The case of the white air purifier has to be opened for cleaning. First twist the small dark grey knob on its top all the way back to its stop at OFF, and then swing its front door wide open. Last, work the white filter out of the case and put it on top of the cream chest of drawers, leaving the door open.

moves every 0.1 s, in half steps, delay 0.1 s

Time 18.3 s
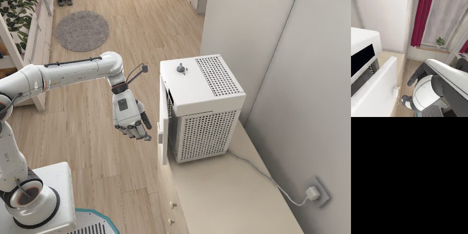C548 R482700412544590504506502400019t522538677i522595678m509561605r486557594l470555584e385618365

hold
hold
R510506497502502500500i500501500
R520514498t500509498i501492498m500500499r500500498l501500499
R528520499t500502500i500499500m500501501r499500500l501500500
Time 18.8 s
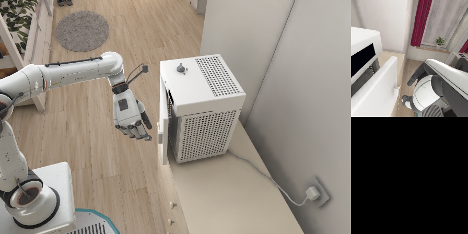C548 R483700412544590504505502400020t522538677i522595678m509561605r486557594l470555584e385618365

R530520499t500506499i500495499m500501500r500500499
R528514499500500500500t501517496i502484496m500500497r500500497l500501497
R522508500t500499500i500501500m500500501r500500501l500500501
R518506500t501507499i501494499m500500499r500500499l500500499
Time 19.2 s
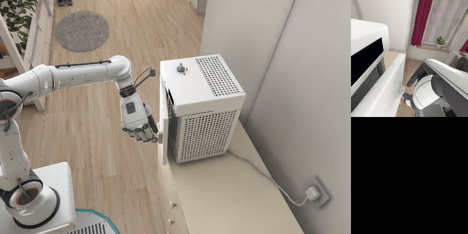C548 R489705412543590504505502400005t522548675i523586676m509562604r486557592l470556583e389620369

R514506499t499489503i498509503m499500502r500500502l500500502
R508502497t499492502
Rt499491502
Rt500498500
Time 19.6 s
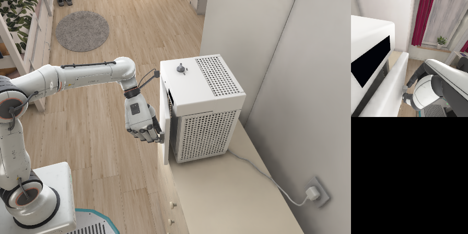C548 R492706413543590504505502400012t521543676i522589678m509562605r486557593l469556584e392620371

hold
Rt500506500i500498500
R500498498i501495500
Rt500505500
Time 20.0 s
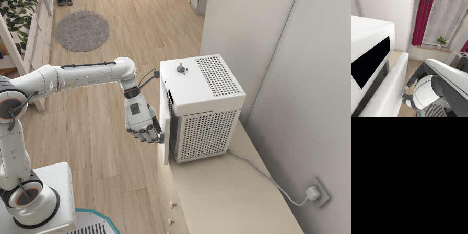C548 R492706413543590504505502400011t521543677i522589678m508562605r486557594l469556584e391620371

Rt500505500i501495500
Rt500505500i500496500
Rt500505500i500495500
Rt500500499i500495500
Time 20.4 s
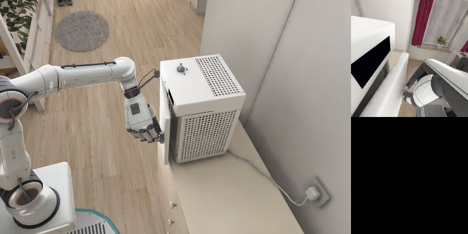C548 R492706413543590504505502400002t521549677i523582678m508562605r486557594l469556584e391620371

Rt500499499i500495500
Rt500506499i500496499
Rt501516496i501489496m501500497r500500497l501500497
Rt502524493i503482493m501500495r500500496
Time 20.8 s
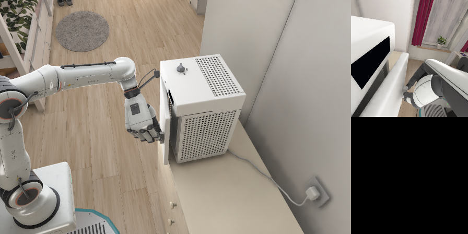C548 R492706413543590504505502400000t521549677i523580678m508562605r486557594l470556584e391620371

Rt503525492i504480492r500500496l501501496
Ri504479492m500500495r500500496l501501496
Rm500500496r500500496
Ri503479491m500500496r500501496l500501497
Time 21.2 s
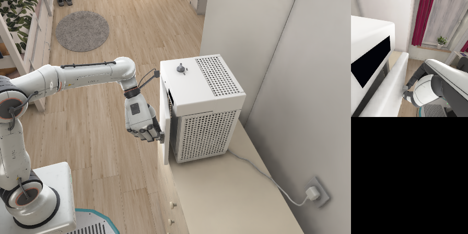C548 R492706413543590504505502400000t522551677i524579678m509562598r486557588l470557579e391620371

Rm500500496r500501496l500501497
Rm500500496r500501496l500501497
R496498496500502500500m500500496r500501496l500501497
R484498498500508500500m500500496l500501497
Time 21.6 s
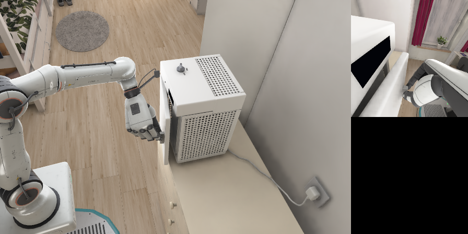C548 R492706413543590504504502400000t521551677i523579678m509562593r486558582l470558574e391620371

R470498499500514500500m500501497r499502498l500501498
R454498500500520500500
R446498503500526500500m500502498r499502499
R452498505500524500500
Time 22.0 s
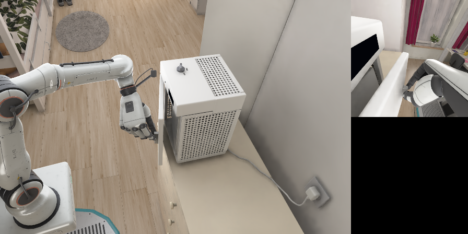C548 R485706413544590499492502400000t521551677i523579678m509563590r486560580l469559573e391620372

R466498503500518500500
R482498500
hold
hold
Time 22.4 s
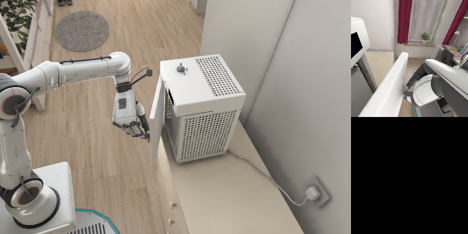C548 R479706414544590494482502402000t521551677i523579678m509565589r485561580l469559573e391621374

hold
R498496496t501512496i501489496
R496492496t500499500i500499500
R488480497i500501500
R480464498500500500500t500499500i500501500
R476440500498498504500t501499500i500502500
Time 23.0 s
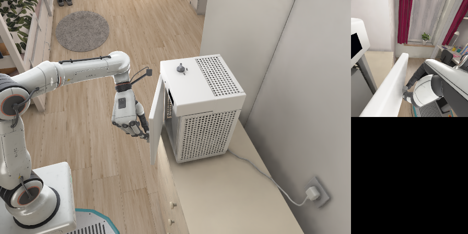C548 R478705414543590494482502402003t521549677i523581678m509565589r485561580l469559573e391621373

R480424500497496506500t501498500i500503500m500500501r500500501l500500501
R492410499497494510500t500494500i499507500m500500503r500498506l500500504
R502404496497492512500t500496500i499507500m500498506r500498505l501497507
R510402495499490512500i499505500m499498511r501496506l501498504
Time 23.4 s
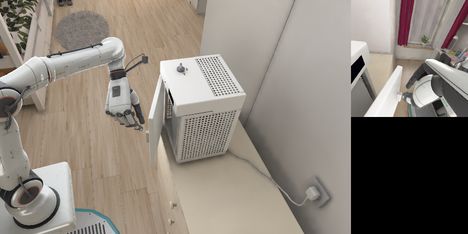C548 R474686414538592494486500401009t521545677i523586678m510564591r486559584l469559575e388619370

R518404494499488512500m499499506r501497505l501497505
R542418494499488514500m500497506r500498504l501499506
R570438495499488514500m500499505r500500503l501498504
R592470493500488516500r500500502l500500503
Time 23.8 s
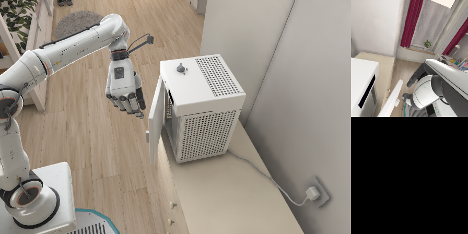C548 R477669414530595497494499400011t521544677i522589678m509562600r486556590l470556582e390620371

R592504493499490514500m500501503r500501502l500500501
R558542494499492508500m500501502
R510564501502496502500r499501502
R457548514508498499500
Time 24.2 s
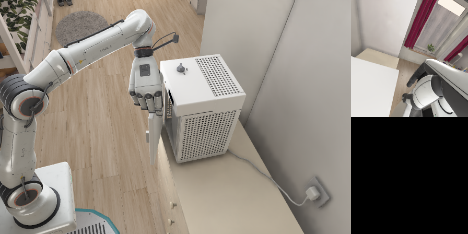C548 R494669413519598499501498400011t521544677i522589678m509561604r486556592l470555584e401625378

R424520529512498501500
R414504543514496503500
R421504554517496504500t499499499
R430504561519498506500
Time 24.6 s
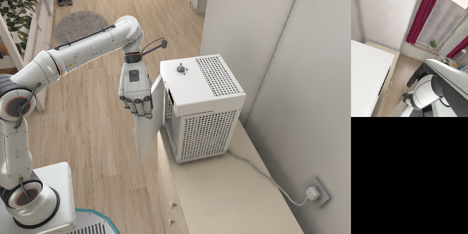C548 R481676420518598506503506400010t522544677i522589678m509562605r486557594l469555585e394621374

R436504566521498506500
R436504568521496506500
R436504566521496508500
R442504568521496508500
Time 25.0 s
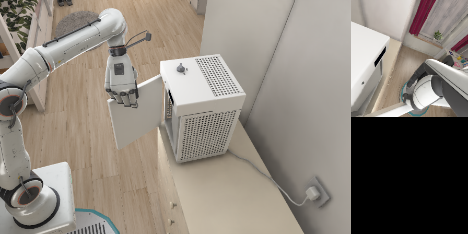C548 R466677435515597520504520402010t521544676i522589678m509562605r486557594l469555585e389620373

R452502567521496506500t499499501
R465502556517496504500
R476500543513498505500
R485500530510498503500
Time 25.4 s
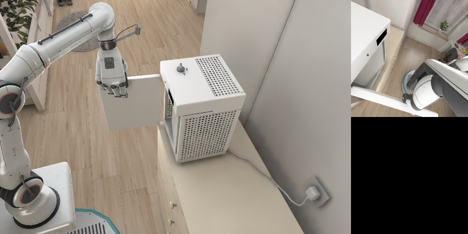C548 R455678451511594533506532406011t521543677i522589678m509562605r486557594l469555585e388620374

R488498521508498501500
R492486505
R499472488
R502456476
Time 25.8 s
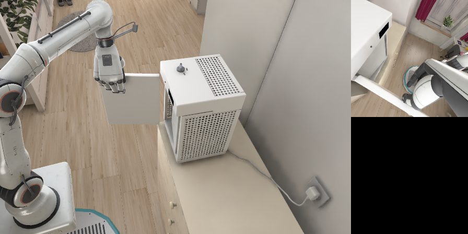C548 R453677456510592537506537407011t521544677i522589678m509562605r486557594l469555585e388621375

R501448472t501500500
R500454478
R498470484
R499486492
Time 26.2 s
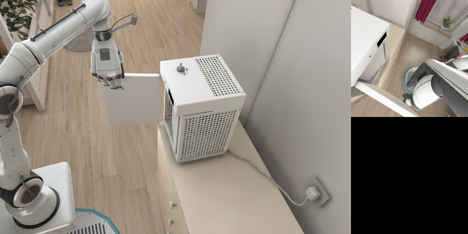C548 R453667451509592538506538408011t521543677i522589678m509562605r486557594l469555585e387620372

hold
R502500496
hold
R500498496
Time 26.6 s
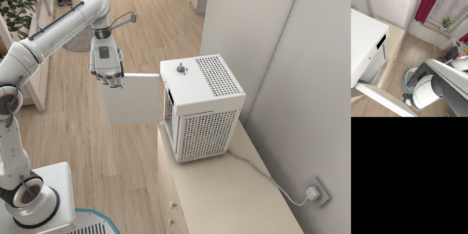C548 R453666451509592538506537407011t521543677i522589678m509562605r486557594l469555585e387620372

hold
Rt500478499i504493500m499497503r500499505l501500505
Rt501466501m499503509r500501509l501501507
Rt503465502i504493500m499503509r500502509l501502507
Rt504471500i503493500m500502508r499502509l500502507
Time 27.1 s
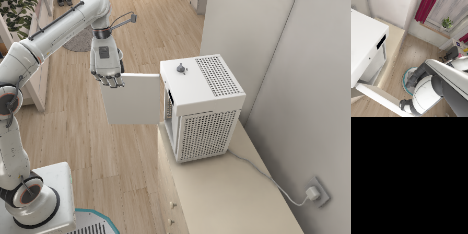C548 R453666451509592538506537407041t523511678i526582678m508563613r486557602l470556591e387620372

Rt502474497i503495500m500499505r499503509l500502507
Rt500474494m500499505r500502508l499502507
Rt498477493m500499505r500501506l500501506
Rt498480492m500499505r500499505l500500505
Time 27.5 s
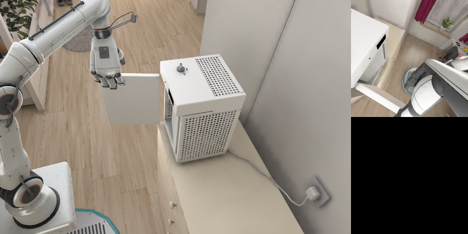C548 R453666451509592538506537407071t524477673i529578678m508562621r485560613l470558601e387620372

Rt498487494m500499504r500499504l501500504
Rm500499505r500499504l501500504
Rm500499505r500499505l500500504
Rm500499505r500499505l500500504
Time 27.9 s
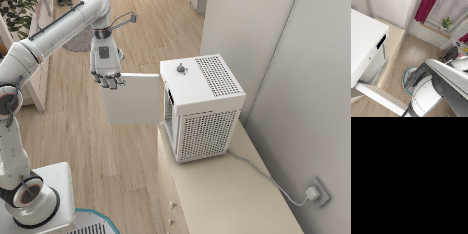C548 R453666451509592538506537407083t522465667i529578678m508561626r485559618l471558606e387620372

Rm500499505r500499505l500500504
R503504492504504500500t501499500m500499505r500499505l501499504
R512514483508512501500m500500505r500500505l500499504
R521526472514522501500m500500505r500500505l500500504
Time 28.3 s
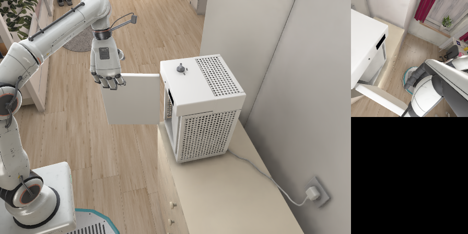C548 R453667450510591539504539408080t523467668i529578678m508559633r485557625l471557611e387620372

R531538463522534498500m500500505r500500505l500500504
R536550456530542497500m500500505r500500505l500500504
R540556454534546497500m499500505r500500505l500500504
R540558452536548497500m499500505r500500505l500501504
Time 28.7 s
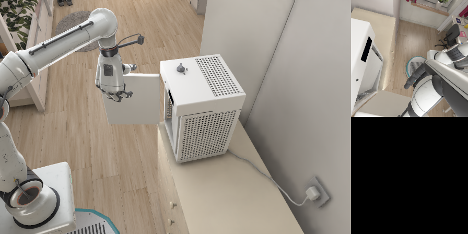C548 R461676444523583551481555419081t523467668i529577678m508560640r485557632l471557617e383618363

R538558452536548495500m500501505r500501505l500501504
R536560452536550495500m500501505r500501505l500501504
R534560457534548495500m500501505r500501505l500500504
R534558461534546495500m500501505r500501505l500501504
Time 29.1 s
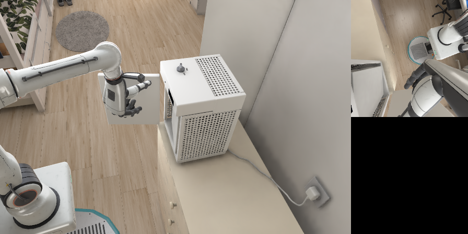C548 R471689435547567558458574448082t523466668i529577678m507561647r485558639l470558622e374617352

R535552464532542495500m500501505r500501505l500501504
R529540471524534496500m500502505r500501505l500501504
R520526480516524496500m500502505r500501505l499501504
R513514489510514497500m500502505r500502505l499501504
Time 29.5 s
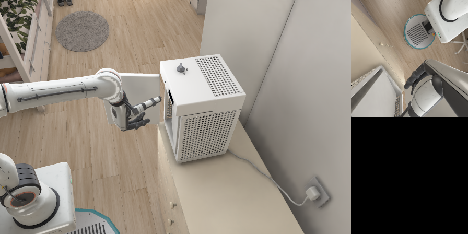C548 R479698428565553554450584478084t523465668i529577678m507563654r485560647l470560628e368618348

R505504493m500502505r500502505l499501504
Rm500502505r500502505l499501504
R500498498500500500500m499502505r499502505l499502504
Rm499502505r499503505l499502504
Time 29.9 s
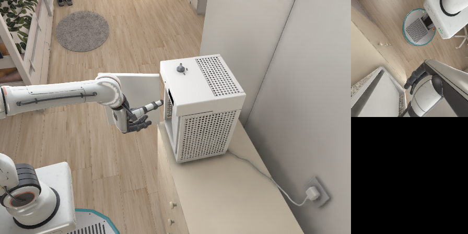C548 R481699427568551553450585483085t523465668i530577678m507565662r485563654l469561634e367618348

R502508496500500502500m499503505r499503505l499502504
R503522494498500504500m500503505r500503504l500502504
R507544487495498507500m500503504r500503504l500502504
R508564481493498509500m500503504r500503504l500503504
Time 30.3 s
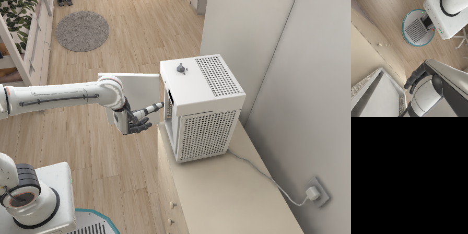C548 R481703427567553552448584482087t523465668i529577678m506569669r484566660l468564639e368618349

R512580477493498511500m500503504r499503504l499503504
R512588477493498513500m500503504r499503504l499503504
R512590475491498515500m500504504r499503504l498503503
R512592475491498515500m499504504r500504504l498504503
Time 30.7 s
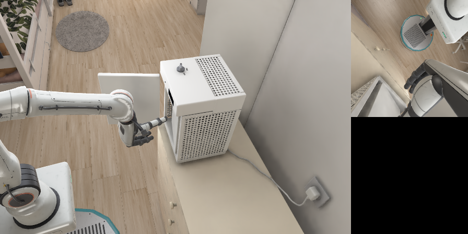C548 R484721422561561550442578477089t523465667i530577678m506573674r483571666l467568645e377617354

R514588477491498513500r500504504l499504503
R516584478491498511500m500502502r500504504l499503503
R521566484493500509500r499504503l499502503
R527538493l499502503
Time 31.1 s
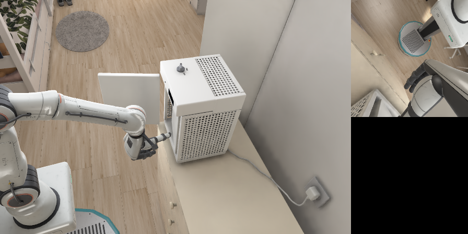C548 R487741417554570547435570471091t523465667i530577678m506577678r483576671l464573649e391619361

R528516499r500501501l499503503
R524506500500500500500l498504503
R518500500l498505503
R518498500l498504502
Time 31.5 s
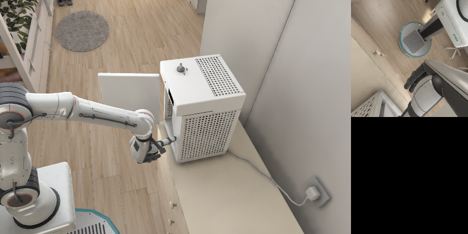C548 R493745417553571547434569470092t523465667i530577678m506577678r482578673l462577653e399621365

R518498500t499499499
R516498500t499498499
R504496500
R484492498t501501500
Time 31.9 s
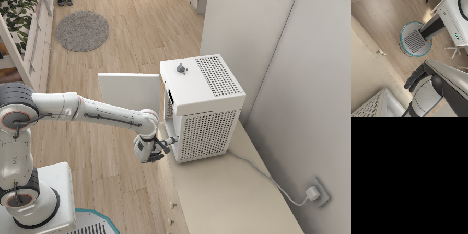C548 R497745418553571546434569470091t522465667i530577678m506577678r482578673l461580655e402622366

R466478499502500498500t500498499
R456458506506502497500
R457438514510506495500
R468426519514506495500
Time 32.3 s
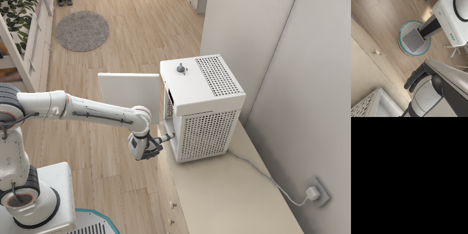C548 R489738419555569548435571473092t522465667i530577678m506577678r482578673l461580655e395620363

R474418525516506494500
R476416526516506494500
R476416526516506494500
R476416526517506492500
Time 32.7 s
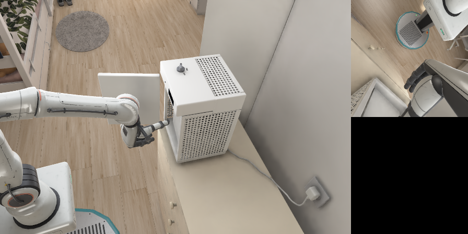C548 R484720424561560552437576484092t522465667i529577678m506577678r482578673l461580655e381617356

R478418526515506492500
R480426524514506495500
R484438520512504495500
R487456513510502495500
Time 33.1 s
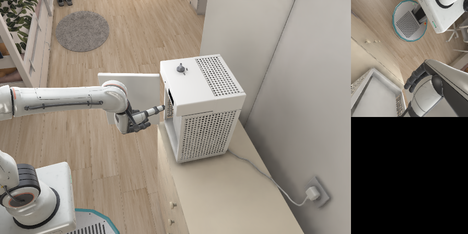C548 R480703430566552555441580496092t522465667i529577678m506577678r482578673l461580655e370617350

R493474507
R498490502504500500500
hold
hold
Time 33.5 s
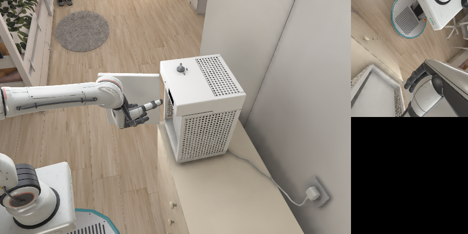C548 R478698432567548556442581500092t522465667i530577678m506577678r482578673l461580655e367618348

hold
R515498505498498500500
R531498513498496498500
R546498516
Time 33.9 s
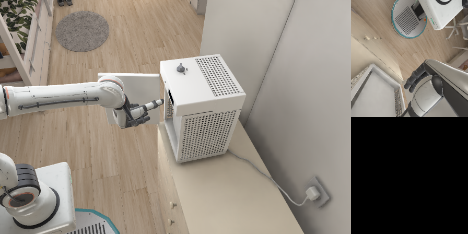C548 R480698433567549556442581498092t522465667i529577678m506577678r482578673l461580655e368618349

R552500513500498500500
R555498513
R555498513
R548498513
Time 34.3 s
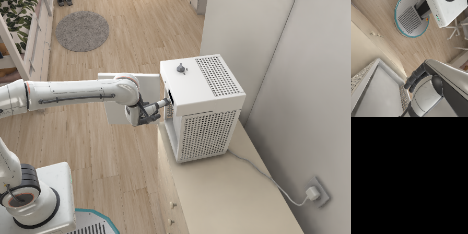C548 R492698436566549557442581497092t522465667i529577678m506577678r482578673l461580655e378617355

R541500510
R535498507
R531498505
R527498505
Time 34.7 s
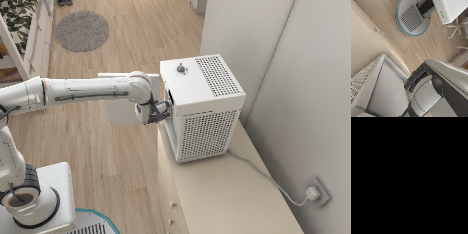C548 R501698439566549557442581497092t522465667i529577678m506577678r482578673l461580655e386618359

R523500506
R512502503
R502508498
R498510496
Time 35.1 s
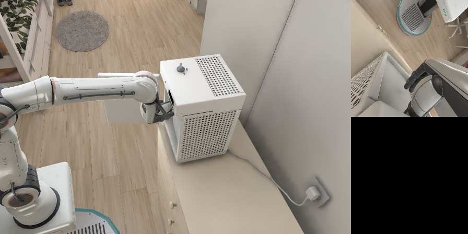C548 R505699440566549557442581497092t522464667i529577678m506577678r483578673l461580655e391619362

R498508498
R498504498
Rt501500500
hold
